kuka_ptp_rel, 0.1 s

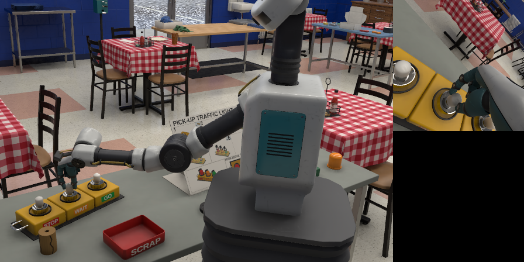R joints 46 -2 42 -23 -57 38, 674 -263 99, 0 0 -100, 87 -50 0, 2, tips 2 34 125, 28 57 126, 7 45 70, -10 42 62, -21 41 56. Torso joints 450. Base. Camera 20 985 854, 16 -92 -37, -98 -18 4

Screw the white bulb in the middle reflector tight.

GRIP(0.0)
SET_thumb({thumb_x 2.2, thumb_y -0.1, thumb_z -1.7})
SET_index({index_x -0.5, index_y 0.4, index_z -1.1})
